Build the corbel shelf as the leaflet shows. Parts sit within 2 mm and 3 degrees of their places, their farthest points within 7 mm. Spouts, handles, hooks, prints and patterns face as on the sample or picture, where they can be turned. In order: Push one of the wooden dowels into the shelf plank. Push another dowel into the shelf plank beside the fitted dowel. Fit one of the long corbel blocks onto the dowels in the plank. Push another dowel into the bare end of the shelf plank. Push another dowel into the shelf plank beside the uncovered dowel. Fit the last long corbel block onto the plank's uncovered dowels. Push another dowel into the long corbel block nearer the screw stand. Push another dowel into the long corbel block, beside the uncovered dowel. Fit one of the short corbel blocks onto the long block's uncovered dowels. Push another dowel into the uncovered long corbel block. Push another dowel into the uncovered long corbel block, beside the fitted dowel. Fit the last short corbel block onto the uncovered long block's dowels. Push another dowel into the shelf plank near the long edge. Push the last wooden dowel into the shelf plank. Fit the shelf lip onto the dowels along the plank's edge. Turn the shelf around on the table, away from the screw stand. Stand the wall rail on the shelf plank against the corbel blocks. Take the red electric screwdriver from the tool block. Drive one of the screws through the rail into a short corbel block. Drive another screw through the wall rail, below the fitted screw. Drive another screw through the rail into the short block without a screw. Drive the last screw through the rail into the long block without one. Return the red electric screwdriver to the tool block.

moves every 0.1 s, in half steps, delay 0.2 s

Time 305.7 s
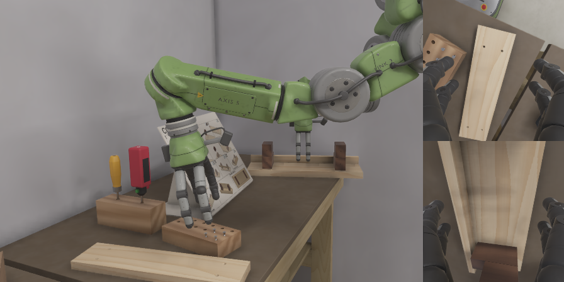C510 R587584634504598518478519404126t518426647i518574646m482574646r482426646e611527550 L492569435520598500485503401099t518558648i518444648m482445648r482557649e556515426

L492524604507540515500t500502499m500493498
L493526602507540515500
L494532594505538515500
L496540578504532512500r500501499
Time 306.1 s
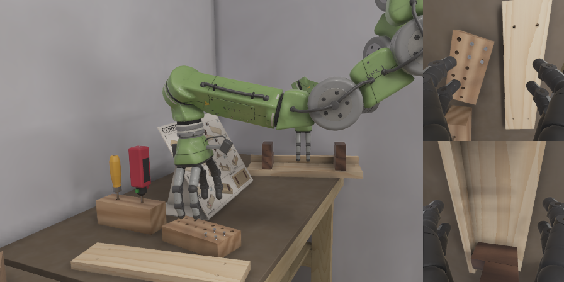C510 R587584634504598518478519404126t518426647i518574646m482574646r482426646e611527550 L490574458509600499456503410104t518561647i518441647m482441647r482560648e557519431

L498544557503522510500
L498544533502514507500
L500538517500508504500
L500526504
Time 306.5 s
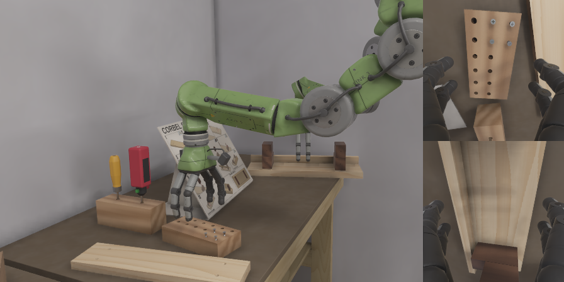C510 R587584634504598518478519404126t518426647i518574646m482574646r482426646e611527550 L489583474501600500438500422107t518562647i518439647m482438646r482562647e556523436

L501514498502500501500
hold
hold
hold
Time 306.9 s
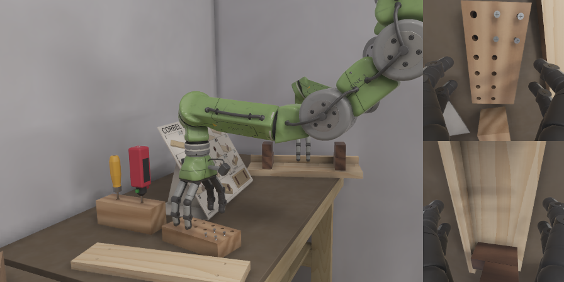C510 R587584634504598518478519404126t518426647i518574646m482574646r482426646e611527550 L489588476500600500436500423107t518562647i518439647m482438646r482562647e556525437

hold
hold
L498500493
hold
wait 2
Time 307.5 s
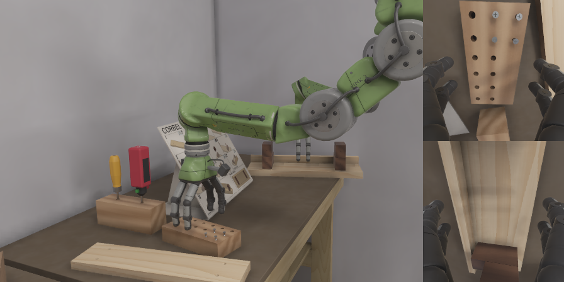C510 R587584634504598518478519404126t518426647i518574646m482574646r482426646e611527550 L488589475500600500436500423107t518562647i518439647m482438646r482562647e556525437

L501504498
L501508498
L503516499
L503522499
L501528498
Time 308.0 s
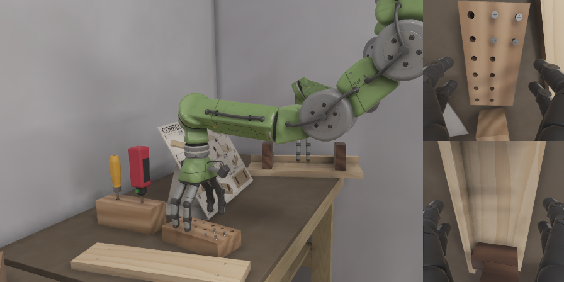C510 R587584634504598518478519404126t518426647i518574646m482574646r482426646e611527550 L488590475500600500436500423107t518562647i518439647m482438646r482562647e556525437

L501532498
L501530498
L501524498
L501516498
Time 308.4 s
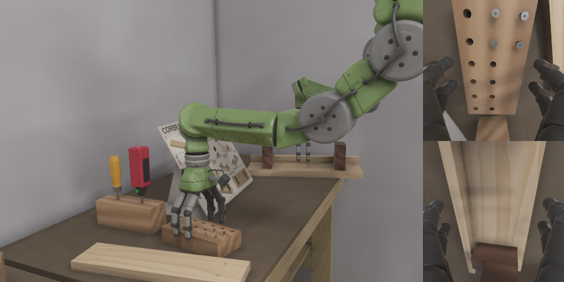C510 R587584634504598518478519404126t518426647i518574646m482574646r482426646e611527550 L488596475500600500436500423107t518562647i518439647m482438646r482562647e555527437

L501508498
hold
hold
hold
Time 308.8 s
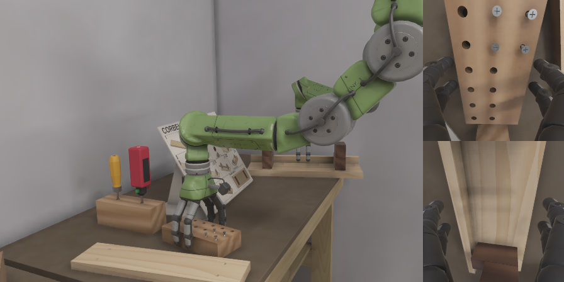C510 R587584634504598518478519404126t518426647i518574646m482574646r482426646e611527550 L488600475500600500436500423107t518562647i518439647m482438646r482562647e555527437

Lt500495500i500504500m500506500r500495500
hold
Lt500495500i500504500m500506500r500495500
Li500505500m500506500r500495500
Lm500506500r500495500
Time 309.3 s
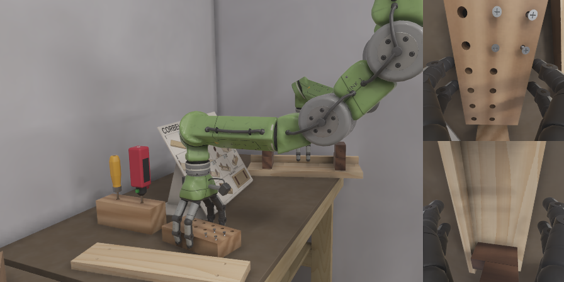C510 R587584634504598518478519404126t518426647i518574646m482574646r482426646e611527550 L488600475500600500436500423100t518557647i518442647m482443646r482558646e555528437

Lt500499500i500505500m500506500r500495500
Lt500498500i500505500m500506500r500495500
Lt500497500i500505500m500501500r500494500
Lt500496500i500505500r500499501
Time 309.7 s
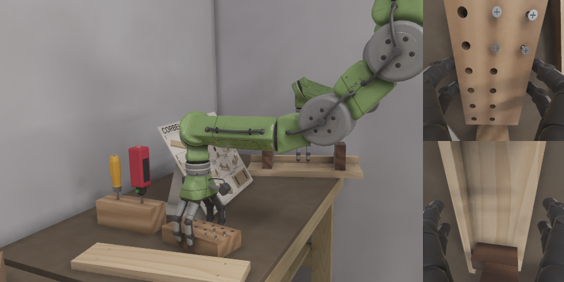C510 R587584634504598518478519404126t518426647i518574646m482574646r482426646e611527550 L489600475500600500436500423093t518556647i518446647m482448646r482553646e555528437

Lt500496500i500499500r500500501
Lt500496499i500499500
Lt500500499i500502500m500503501r500498500
Lt500475498i500540494m500539495r500462494
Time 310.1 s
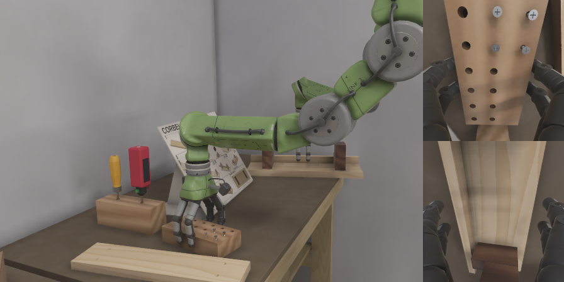C510 R587584634504598518478519404126t518426647i518574646m482574646r482426646e611527550 L489600475500600500436500423088t518552647i518448647m482448646r482552647e555528437

Lt500451487i500570472m500569473r500431473
Lt500436473i500581448m500581448r500419449
Li500580449m500580449
hold
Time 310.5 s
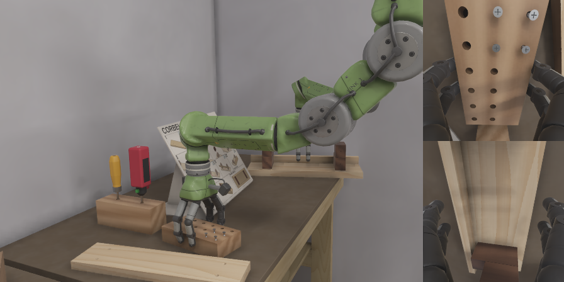C510 R587584634504598518478519404126t518426647i518574646m482574646r482426646e611527550 L489600475500600500436500423083t518550646i518451646m482451646r482550647e555528437

L504498501500498500500
L507498505500496500500
L512498509502494501500
L515498512502490501500
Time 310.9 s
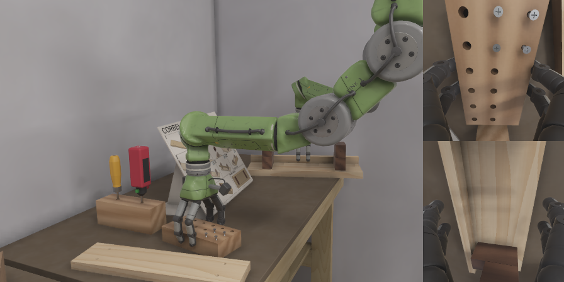C510 R587584634504598518478519404126t518426647i518574646m482574646r482426646e611527550 L489600476500600500437500422083t518550646i518452646m482452646r482550647e555528437

L520498516500488500500
L521498519500488500500
L521498519500488500500
L520498516502488501500
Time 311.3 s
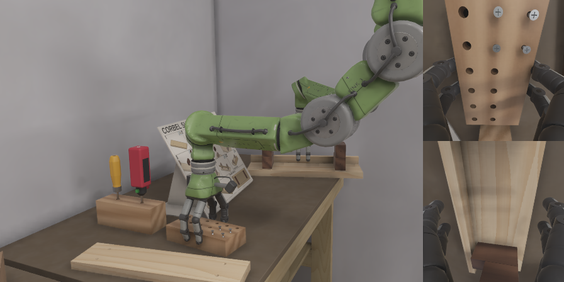C510 R587584634504598518478519404126t518426647i518574646m482574646r482426646e611527550 L492600479500600500443500418083t518550646i518452646m482452646r482550647e557528438

L517498513502488501500
L513498511500492500500
L508498507500496500500
L506498502
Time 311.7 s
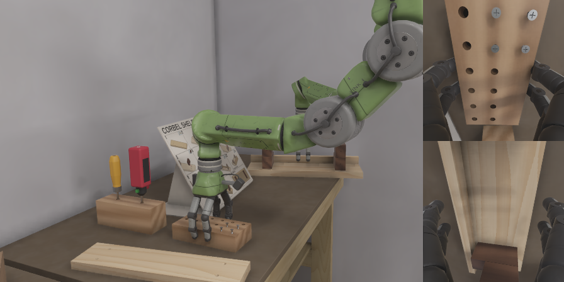C510 R587584634504598518478519404126t518426647i518574646m482574646r482426646e611527550 L495600482500600500450500414083t518550646i518452646m482452646r482550647e559529438

hold
hold
hold
Lt500464493i500551486m500551486r500448486
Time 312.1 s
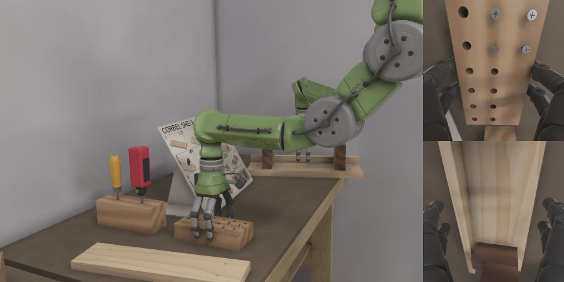C510 R587584634504598518478519404126t518426647i518574646m482574646r482426646e611527550 L497600484500600500451500413083t518550646i518452646m482452646r482550647e559529438

L501496498t500501500i500501500m500500501r500500501
Li500499500m500499500r500501500
Lt500502500i500499500m500499500r500502500
L501498498500498500500t500501500i500499500m500499500r500501500
